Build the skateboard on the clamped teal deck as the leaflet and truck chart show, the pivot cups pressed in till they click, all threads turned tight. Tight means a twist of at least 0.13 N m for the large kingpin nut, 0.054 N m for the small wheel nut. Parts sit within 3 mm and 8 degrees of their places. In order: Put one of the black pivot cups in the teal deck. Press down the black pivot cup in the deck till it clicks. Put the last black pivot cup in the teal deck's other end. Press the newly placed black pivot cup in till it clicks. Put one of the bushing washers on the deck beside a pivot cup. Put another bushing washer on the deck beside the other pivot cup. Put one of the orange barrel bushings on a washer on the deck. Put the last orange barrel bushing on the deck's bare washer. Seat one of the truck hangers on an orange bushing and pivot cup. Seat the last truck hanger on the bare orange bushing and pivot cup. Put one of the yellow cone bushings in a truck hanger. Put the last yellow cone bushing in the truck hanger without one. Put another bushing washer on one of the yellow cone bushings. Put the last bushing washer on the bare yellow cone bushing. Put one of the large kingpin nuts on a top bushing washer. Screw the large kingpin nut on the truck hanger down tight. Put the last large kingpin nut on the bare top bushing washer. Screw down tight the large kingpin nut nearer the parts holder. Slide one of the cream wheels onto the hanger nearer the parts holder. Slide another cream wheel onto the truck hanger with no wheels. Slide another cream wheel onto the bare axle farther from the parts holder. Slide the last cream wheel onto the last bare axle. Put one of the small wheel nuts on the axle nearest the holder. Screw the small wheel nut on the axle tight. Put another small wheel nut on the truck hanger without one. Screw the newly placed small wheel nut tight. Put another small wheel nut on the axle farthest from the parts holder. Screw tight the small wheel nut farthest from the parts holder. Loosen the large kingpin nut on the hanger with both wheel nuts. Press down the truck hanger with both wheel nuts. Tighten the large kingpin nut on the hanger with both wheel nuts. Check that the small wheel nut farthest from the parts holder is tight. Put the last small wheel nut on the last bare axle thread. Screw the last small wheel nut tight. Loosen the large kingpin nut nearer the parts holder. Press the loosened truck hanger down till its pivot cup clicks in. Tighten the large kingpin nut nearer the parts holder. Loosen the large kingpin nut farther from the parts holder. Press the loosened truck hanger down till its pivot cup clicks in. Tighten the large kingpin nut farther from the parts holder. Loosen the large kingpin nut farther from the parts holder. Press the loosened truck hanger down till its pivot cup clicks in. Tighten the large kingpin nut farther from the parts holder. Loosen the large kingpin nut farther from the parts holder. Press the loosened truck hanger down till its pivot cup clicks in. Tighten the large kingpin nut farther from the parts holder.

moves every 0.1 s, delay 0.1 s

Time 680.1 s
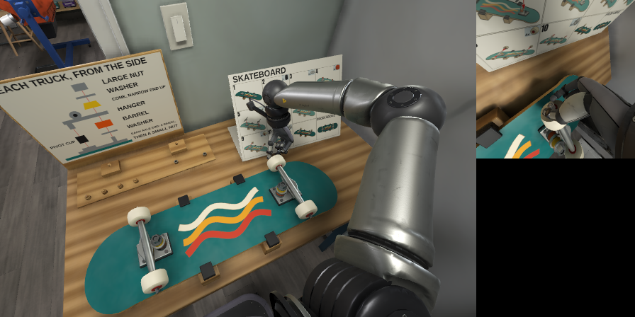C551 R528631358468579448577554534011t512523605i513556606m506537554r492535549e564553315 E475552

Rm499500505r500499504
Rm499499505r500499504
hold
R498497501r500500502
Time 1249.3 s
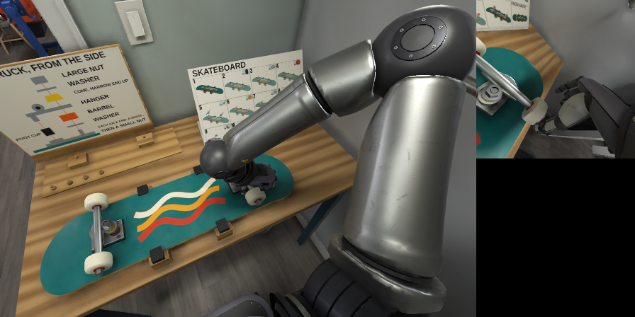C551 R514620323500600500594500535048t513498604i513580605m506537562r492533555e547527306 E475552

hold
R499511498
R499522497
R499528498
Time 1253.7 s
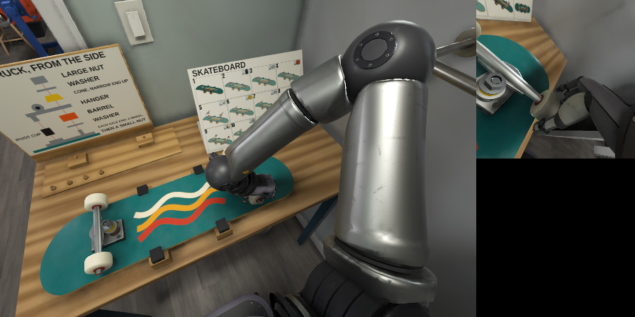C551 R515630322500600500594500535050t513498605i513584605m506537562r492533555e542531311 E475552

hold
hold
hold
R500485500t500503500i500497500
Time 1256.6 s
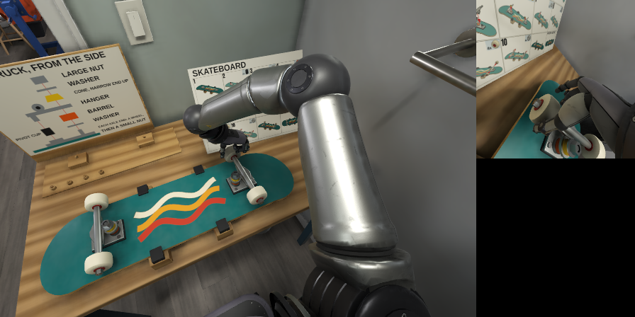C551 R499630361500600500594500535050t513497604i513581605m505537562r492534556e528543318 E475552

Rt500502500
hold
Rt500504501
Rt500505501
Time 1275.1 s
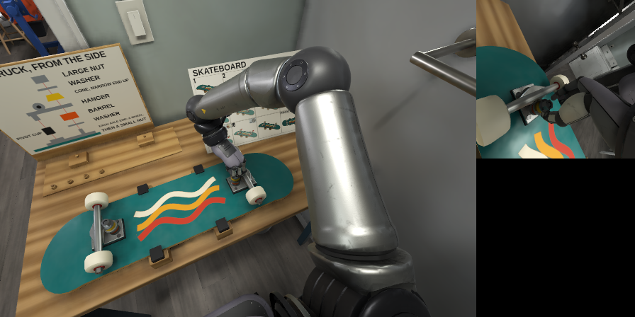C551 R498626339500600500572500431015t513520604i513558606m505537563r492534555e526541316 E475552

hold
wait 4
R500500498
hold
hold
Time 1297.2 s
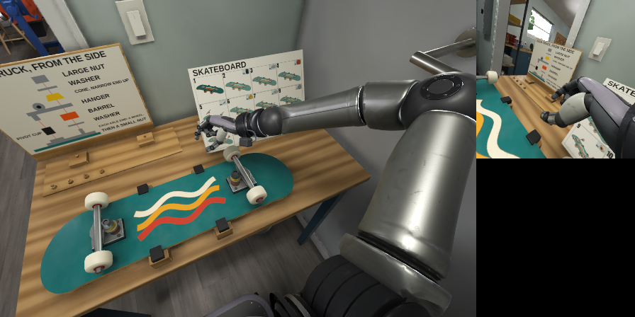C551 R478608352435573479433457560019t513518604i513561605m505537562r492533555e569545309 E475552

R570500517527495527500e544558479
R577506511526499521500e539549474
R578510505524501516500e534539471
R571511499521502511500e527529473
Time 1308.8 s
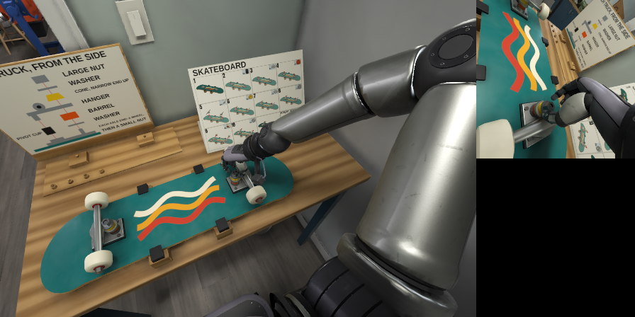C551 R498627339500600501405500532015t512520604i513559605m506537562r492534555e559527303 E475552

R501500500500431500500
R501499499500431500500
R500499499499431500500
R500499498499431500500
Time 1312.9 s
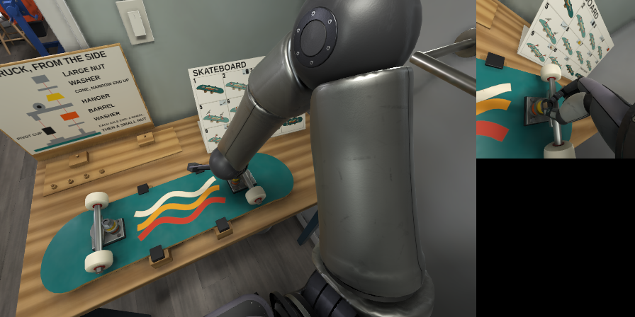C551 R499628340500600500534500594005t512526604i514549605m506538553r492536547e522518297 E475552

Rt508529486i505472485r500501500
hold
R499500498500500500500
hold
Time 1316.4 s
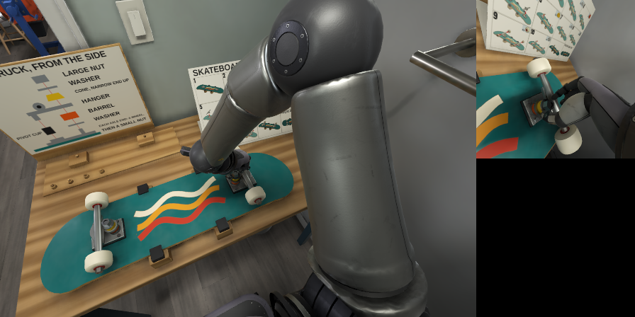C551 R499627339500600500565500576017t513519604i512560605m506537562r492534555e519521299 E475552

R500479499t500486500i500514500
R503475496500503500500t500480500i500520500
R507480491500508500500
R515487482500516500500e506490488
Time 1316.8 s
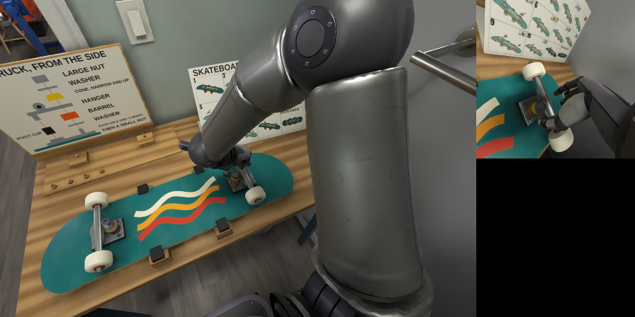C551 R500621339500600500566500575040t513504604i512576605m506537562r492534555e522518297 E475552

R523492474500523500500
R529495467500528499500
R531497465500530499500
R527500469500527500500
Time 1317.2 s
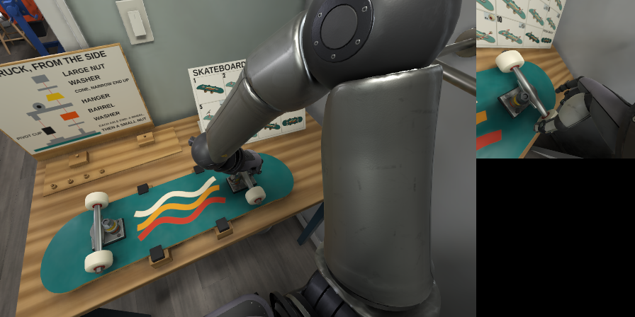C551 R507619331500600500583500555048t513498604i512581605m506537562r492534555e524515293 E475552

R520503477500521500500
R512503486
R505502493499506499500
hold
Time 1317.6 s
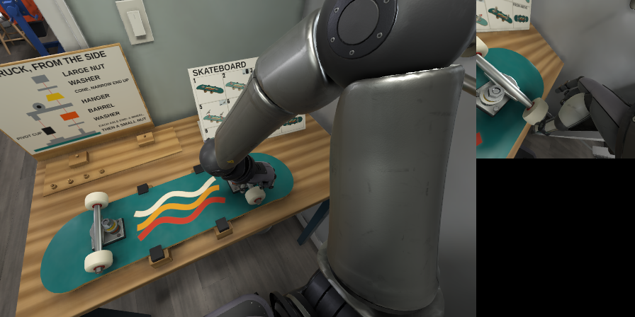C551 R514619323500600500594500535048t513498604i512581605m506537562r492534555e526513291 E475552

hold
R499500500500500500500
hold
R500506499
R501517497
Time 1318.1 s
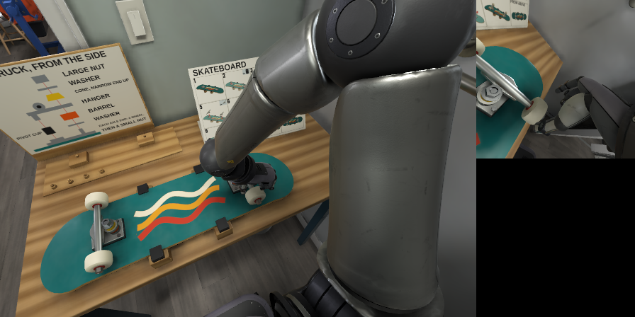C551 R514620323500600499594500534048t513498604i512581605m506537562r492534555e526514292 E475552

R501525496
R501527497
R501522498
R503514500
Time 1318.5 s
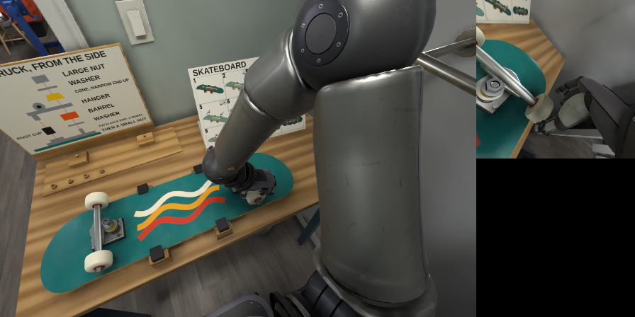C551 R515626323500600499594500534048t513498604i512581605m506537562r492534555e522517295 E475552

R504507501
R505502502e497500500
R504500501e498499499
R503500501
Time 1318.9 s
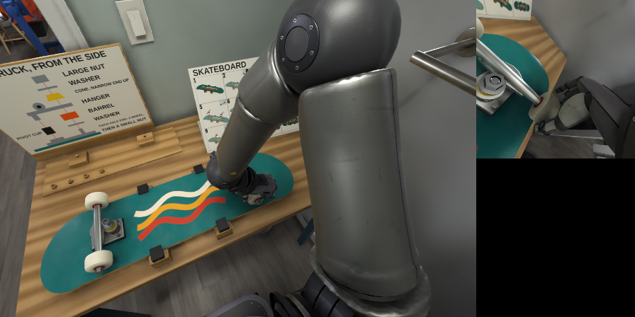C551 R516630323500600499594500534049t513498604i512581605m506537562r492534555e520519297 E475552

Rt500501501
R502500500
R499499499t500502501
R496499497t500503501
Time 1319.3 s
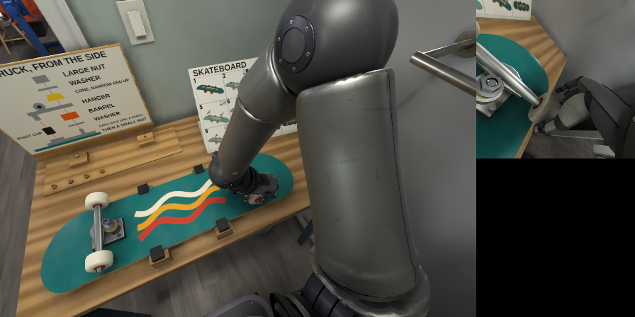C551 R517631323500600499594500534051t512496604i512581605m506537562r492534555e520519297 E475552

R494499497t500504500
hold
Rt500501500
Rt500499500
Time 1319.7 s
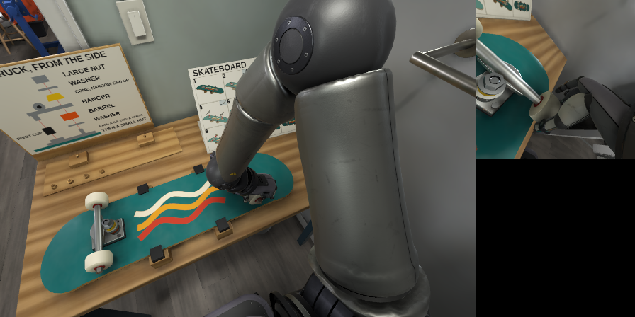C551 R516630323500600499594500534047t513499605i512581605m506537562r492534555e519519297 E475552

hold
hold
hold
R499499499
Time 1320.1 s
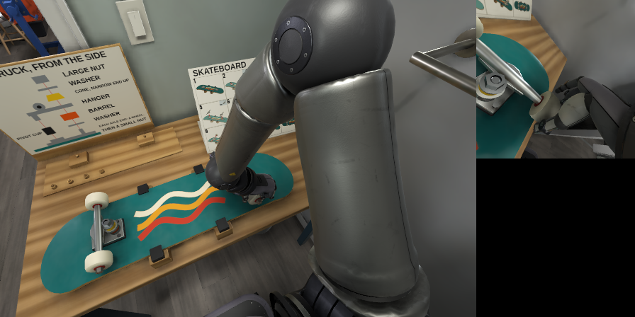C551 R515630323500600499594500534048t512498605i512581605m506537562r492534555e519519297 E475552

R500499500
R503499501
R505500502
R505500502
R504500501
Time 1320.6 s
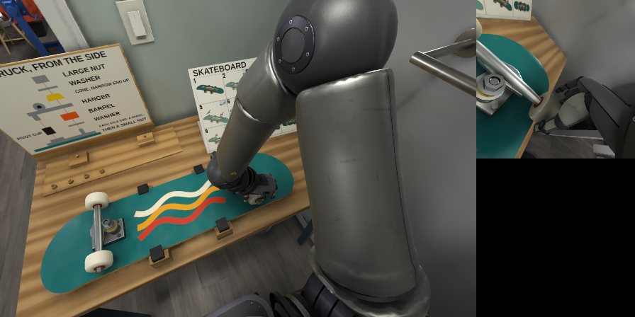C551 R516630323500600499594500534049t512498605i512581605m506537562r492534555e520519297 E475552

hold
R499499499
R495499497
R493499496t500503500
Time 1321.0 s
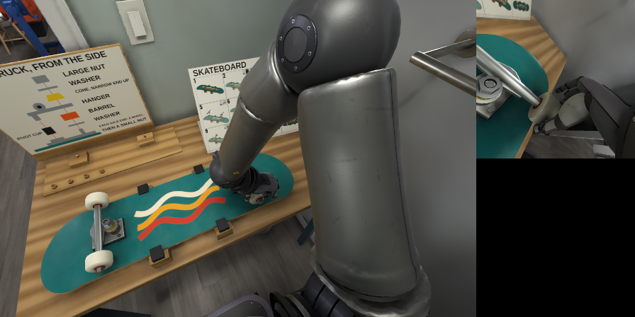C551 R517630323500600499594500534050t512496604i512581605m506537562r492534555e520519297 E475552

hold
Rt500501500
Rt500499500
hold
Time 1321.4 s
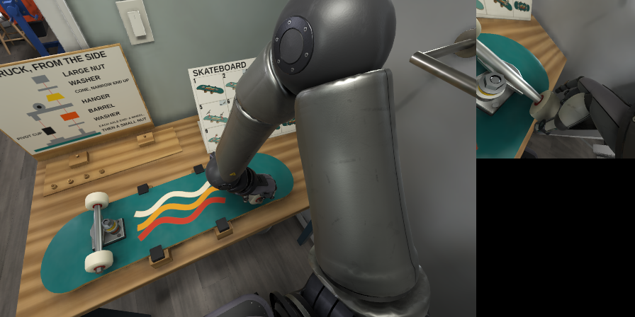C551 R515630323500600499594500534047t512499604i512581605m506537562r492534555e519519297 E475552

hold
R498491499
R497481498m499499500
R497470498
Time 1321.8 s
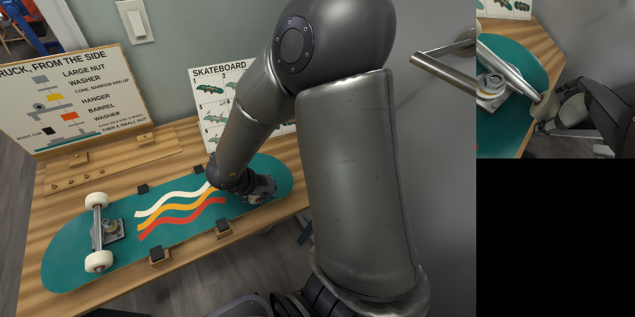C551 R515630323500600499594500534048t512498604i512581605m506537562r492534555e520519297 E475552

R499463498
R500457499
R500455499m501501500
R500466499
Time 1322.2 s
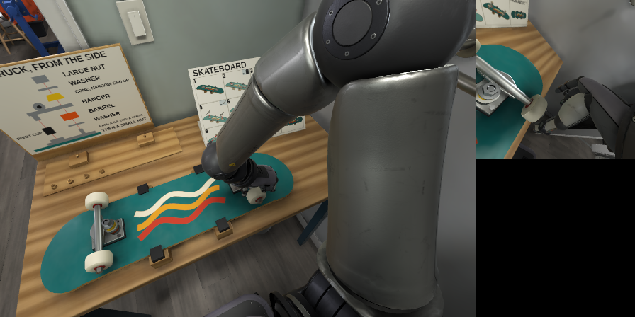C551 R515619322500600500594500534048t512498604i512581605m505536562r492534555e527513291 E475552

hold
hold
hold
hold
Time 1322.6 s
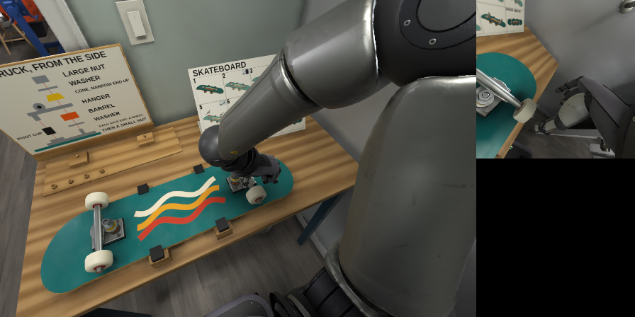C551 R515610322500600499594500534049t512498604i512581605m506537562r492534555e533510286 E475552

hold
R498500500500499500500
R496500505501496502500e498500498
R491501513502491504500e501500499
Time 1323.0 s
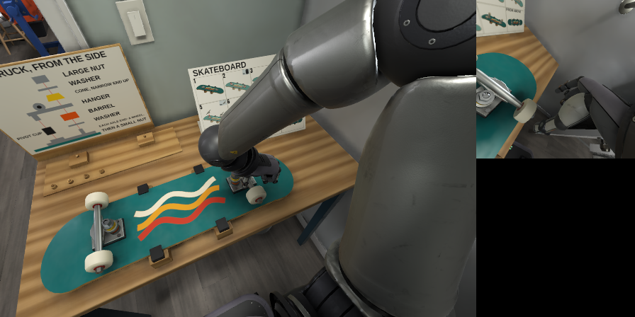C551 R515611322500600499594500535049t512498604i512581605m506537562r492534555e533510286 E475552

R486501524503483508500e504501501
R479501533504474510500e508502503
R472499541506465512500e511502505
R466495546507457513500e514503506
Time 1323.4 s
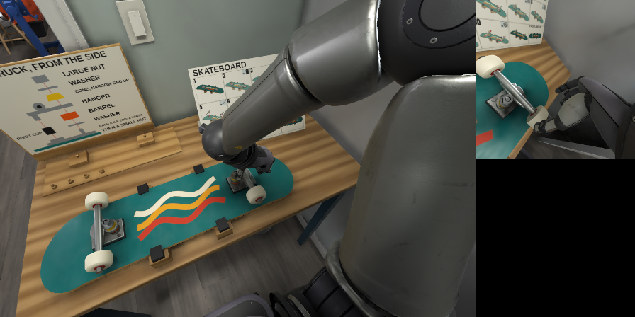C551 R510611331491600502584507553049t512498604i512581605m506537562r492534555e534510287 E475552

R461491546509449512500e517504506
R459488543510442511500e519505507
R459486535512436508500e520506507
R462485525513432504500e520506507
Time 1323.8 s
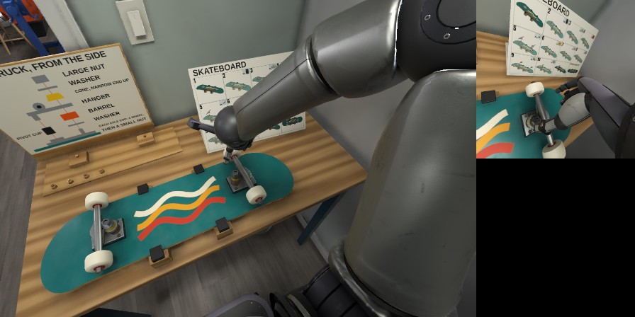C551 R496608346476597501539509591049t512498604i512581605m506537562r492534555e539511289 E475552

R469487513514430500500e521507507
R479491502515429496500e522508507
R490496492514430493500e523509508
R501501485513433491500e523510508
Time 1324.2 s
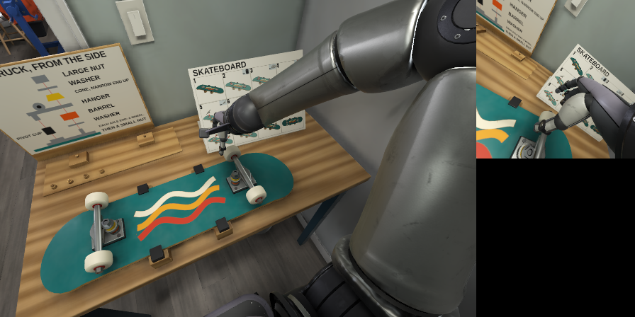C551 R487605350477597497462494592049t512498604i512581605m506537562r492534555e544513291 E475552

R511506480510438490500
R519510478508445490500
R523511479506452490500
R524511481505460491500
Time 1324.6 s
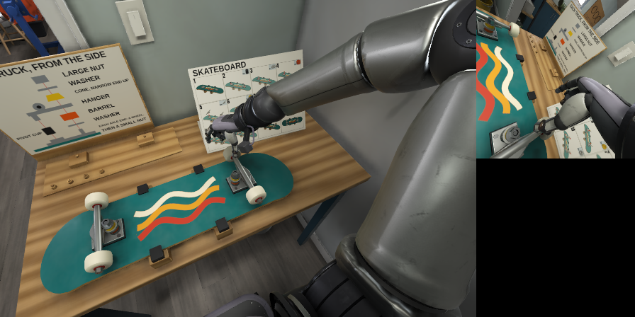C551 R491607344491600498411493545049t512498604i512581605m506537562r492534555e551516293 E475552

R522509485503469493500e510506503
R517506489501479495500e508505502
R510503493500488497500e505503501
R504501496500495498500e502501501
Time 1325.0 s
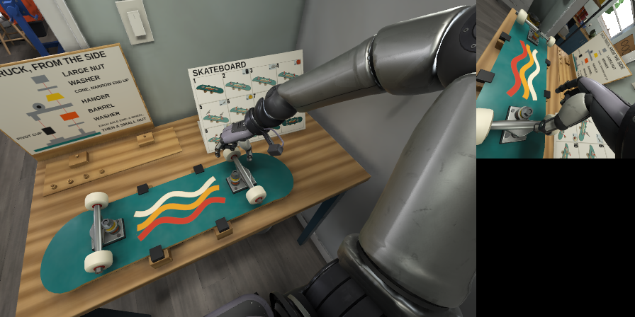C551 R498610340499600500401499511049t512498604i512581605m506537562r492534555e555518294 E475552

R500500498
hold
hold
hold
R499511500t500508500i500490500
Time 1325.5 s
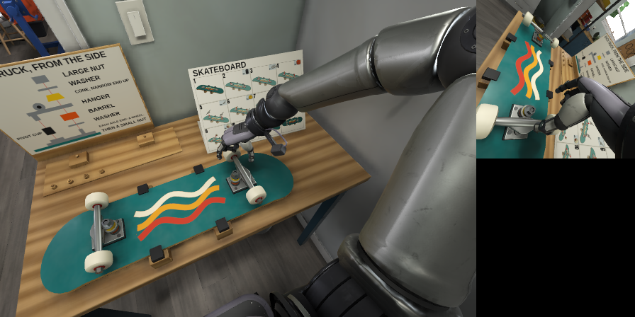C551 R499610339500600500400500508049t512498604i512581605m506537562r492534555e555518295 E475552

R499524500t500512500i500486500
R499534500t500512500i500487500
R499535500501500500500t500511500i500487500
R499525499t500509500i500495500
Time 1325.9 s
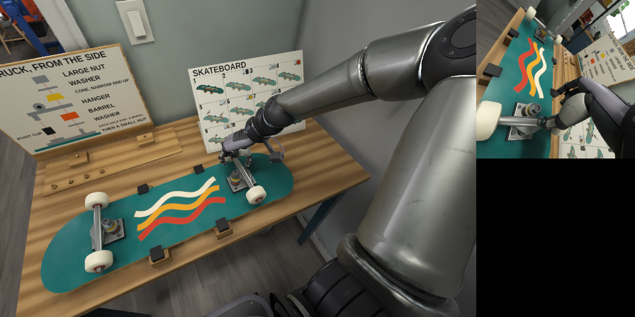C551 R499618340500600500400500509031t512509605i512567605m506537562r492534555e556522298 E475552

Rt500509500i500495500
Rt500498500i500499500
Rt501507499i501488498m500500499r500500499
Rt500502500i500497500m499500500r500500501
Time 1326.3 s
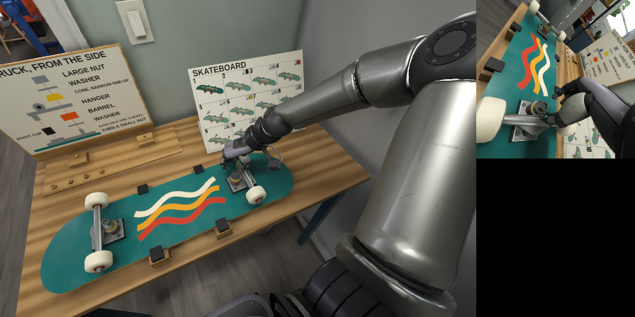C551 R499623339500600500400500509022t512515605i512562605m506537562r492534555e557526302 E475552

Rt501510498i501492498r500499500
Rt500501500i500503501r500500501
R499504500500504500500t501509498i501493498r500500499
R499509500500509500500t499498501i499504501r499500500
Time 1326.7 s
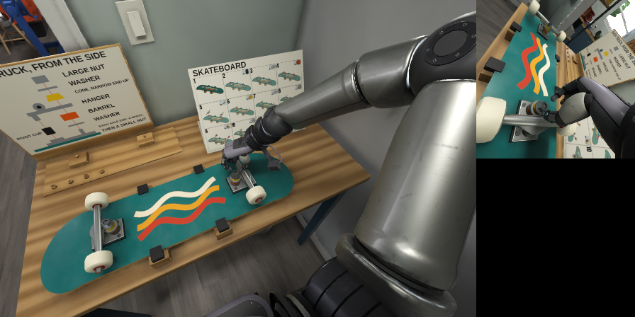C551 R499623339500600500400500509012t513522604i513556604m505537562r492534555e557526302 E475552

R499512500500509500500
R499512499t499496501r500500501
R499509499
R499505499500501500500t500499500
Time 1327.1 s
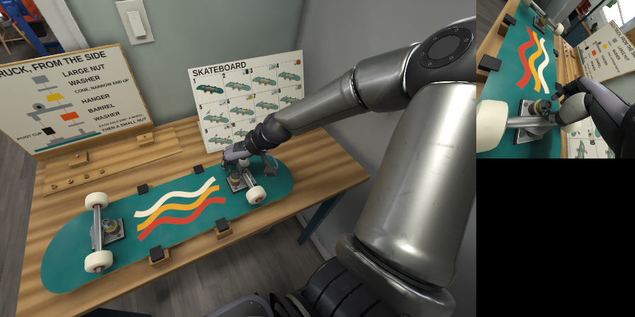C551 R498627340500600500401500517015t512521604i513558605m505537562r491534555e558528303 E475552

hold
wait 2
Rt500505500i500496500
R499500499500501500500
R499500499500502500500t500505500
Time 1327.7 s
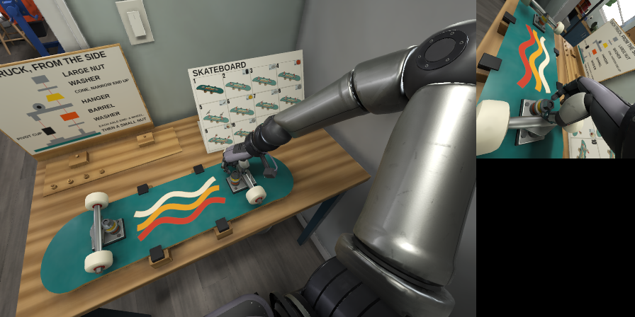C551 R498628340500600500402500518015t512521604i513558605m505537562r492534556e558529304 E475552

Rt500504500i500496500
R499499499500502500500t500499500i500496500
R499499499500504499500i500496500
R499500499500513499500i500496500
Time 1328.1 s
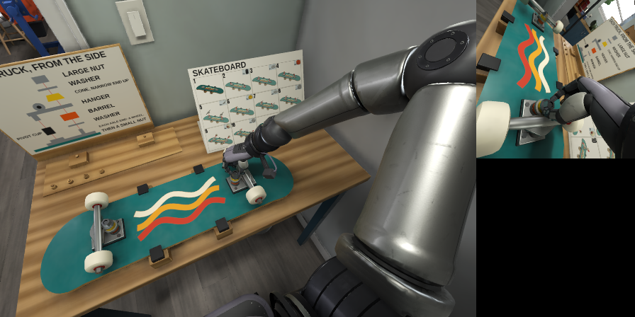C551 R498628340500600500402500520008t512525605i513553605m505537562r492534556e558529304 E475552

R500500499500523500500i500495500
R500500499500532500500t501511497i501491497m500500499r500500499
R501499499500535500500t503523492i504481491m501500497r500500497
R501499499500527500500t504531487i506473485
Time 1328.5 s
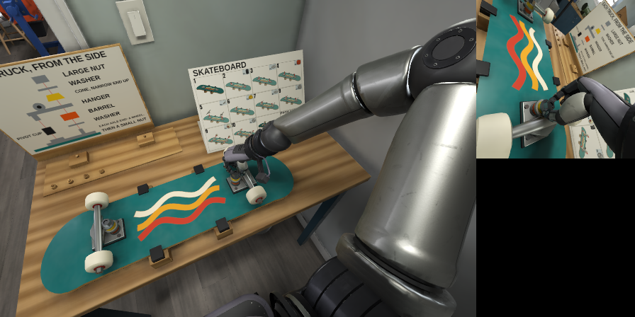C551 R498628340500600500408500540008t512524604i513550606m505537562r492534556e559527303 E475552

R500499499t505529487i504473485m500500497
Ri501473485m500500497r500500498
Rt508525489i503476488r500500498
Rt510528487i504474486m500500497r500500498
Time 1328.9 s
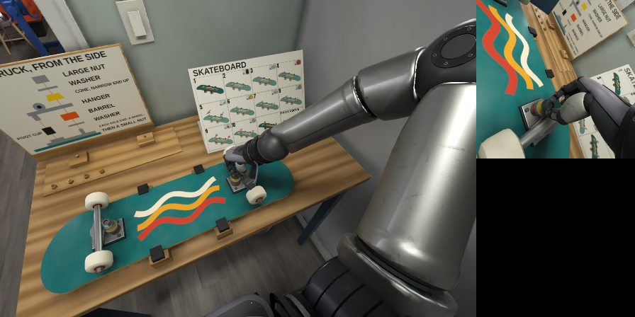C551 R499628339500600500420500560004t508527604i515549605m505537558r492534553e559527302 E475552

Rr500500498
R500499500501502499500m500500498r500500498
R500499500501506499500m500500498r500500498
R500499500500510499500
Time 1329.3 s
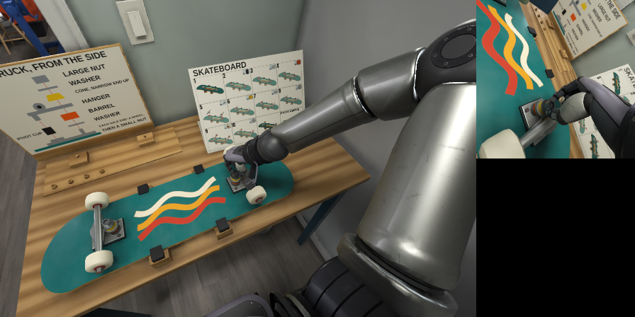C551 R498628339500600500421500561004t509527604i514550605m505537556r492534550e559527302 E475552

R500499500500512500500t511528487m500500498r500501498
R500499500500510500500e502502500
hold
hold
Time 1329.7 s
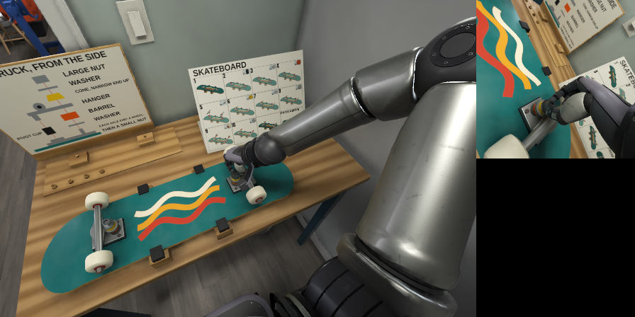C551 R499628339500600500428500569004t508527604i514550605m505537553r492535548e559527302 E475552

Rt512529486m500501499r500501499
hold
hold
R500499500
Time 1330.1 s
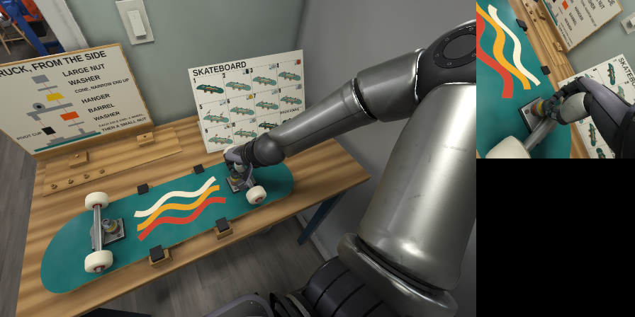C551 R498628339500600500429500571005t508527604i514550605m505538552r492536547e559527302 E475552

R500499500500501500500t513529486
R500499500500504500500
R500499500500507500500
R500499500500509499500
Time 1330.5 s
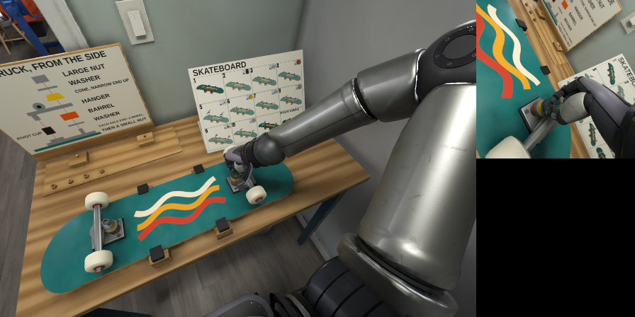C551 R498628339500600500430500572005t509527604i514550605m505538552r492536547e559527302 E475552

R500499500500510499500
R500499499501508500500t513529486i504475487
hold
R500499499500502500500
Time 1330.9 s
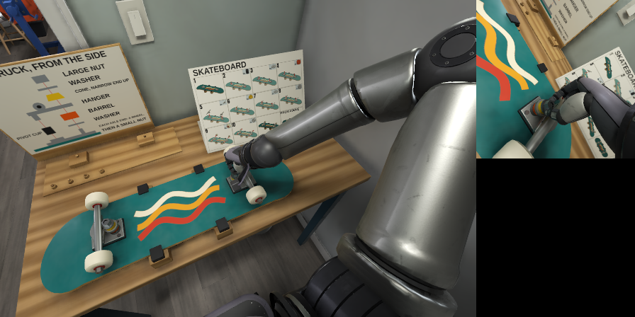C551 R499628340500600500437500578005t510527604i514550605m505538552r492536547e559527303 E475552

Rt514530486
hold
hold
hold
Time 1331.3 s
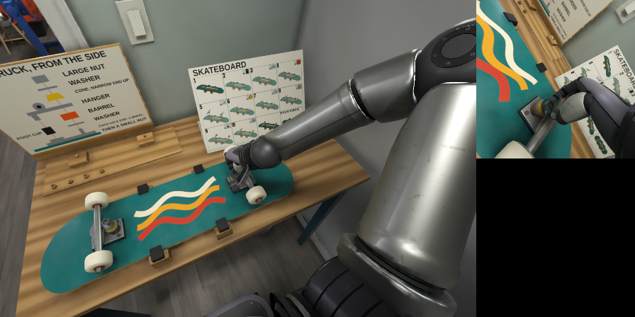C551 R499628339500600500438500579005t510527604i514550605m505538552r492536547e559527303 E475552

R500499499500504500500
R500499499500508500500t515530485
R500499499500511500500
R500499499500511500500
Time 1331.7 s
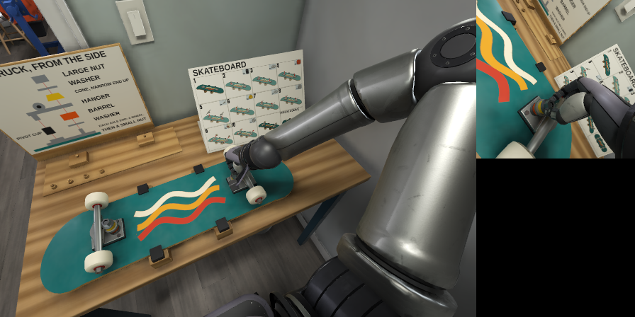C551 R499628340500600500441500581005t511526604i514550605m505538552r492536547e559527303 E475552

R500499499500508500500
hold
hold
hold
